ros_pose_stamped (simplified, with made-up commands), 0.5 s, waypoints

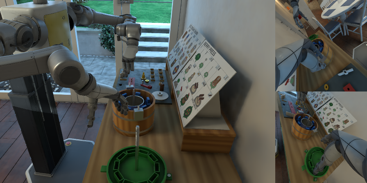R 461 -408 1056, 0 0 -100, 68 73 0, 104, tips 9 -10 133, 25 112 135, 6 113 135, -11 113 131. L 450 43 1010, 1 0 -100, 3 100 0, 9, tips 16 -33 134, 17 -68 135, 7 -47 81, -11 -43 71. Base. Camera 637 -931 1463, -11 86 -50, 99 14 2
right_pose: {position: {x: 0.4609, y: -0.4082, z: 1.0565}, orientation: {x: -0.367, y: -0.930, z: -0.001, w: 0.000}}
right_gripper: {position: 0.1037}
right_thumb: {thumb_x: 0.0087, thumb_y: -0.0101, thumb_z: 0.1330}
right_index: {index_x: 0.0249, index_y: 0.1123, index_z: 0.1349}
right_middle: {middle_x: 0.0065, middle_y: 0.1127, middle_z: 0.1353}
right_ring: {ring_x: -0.0114, ring_y: 0.1132, ring_z: 0.1313}
left_pose: {position: {x: 0.4500, y: 0.0429, z: 1.0096}, orientation: {x: 0.014, y: 1.000, z: -0.002, w: 0.005}}
left_gripper: {position: 0.0090}
left_thumb: {thumb_x: 0.0156, thumb_y: -0.0325, thumb_z: 0.1341}
left_index: {index_x: 0.0169, index_y: -0.0684, index_z: 0.1354}
left_middle: {middle_x: 0.0069, middle_y: -0.0470, middle_z: 0.0805}
left_ring: {ring_x: -0.0106, ring_y: -0.0434, ring_z: 0.0713}
base: {forward: 0.0000, left: 0.0000, turn_left: 0.000}

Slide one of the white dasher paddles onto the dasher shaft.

right_pose: {position: {x: 0.4615, y: -0.4086, z: 1.0560}, orientation: {x: -0.367, y: -0.930, z: -0.001, w: 0.000}}
right_thumb: {thumb_x: 0.0088, thumb_y: -0.0099, thumb_z: 0.1331}
right_index: {index_x: 0.0249, index_y: 0.1122, index_z: 0.1349}
right_middle: {middle_x: 0.0065, middle_y: 0.1127, middle_z: 0.1354}
right_ring: {ring_x: -0.0114, ring_y: 0.1130, ring_z: 0.1314}
left_pose: {position: {x: 0.4357, y: 0.0804, z: 0.9040}, orientation: {x: 0.057, y: 0.998, z: 0.001, w: -0.001}}
left_thumb: {thumb_x: 0.0159, thumb_y: -0.0325, thumb_z: 0.1341}
left_index: {index_x: 0.0167, index_y: -0.0687, index_z: 0.1354}
left_middle: {middle_x: 0.0069, middle_y: -0.0469, middle_z: 0.0805}
left_ring: {ring_x: -0.0105, ring_y: -0.0434, ring_z: 0.0714}
base: {forward: 0.0001, left: -0.0002, turn_left: 0.000}
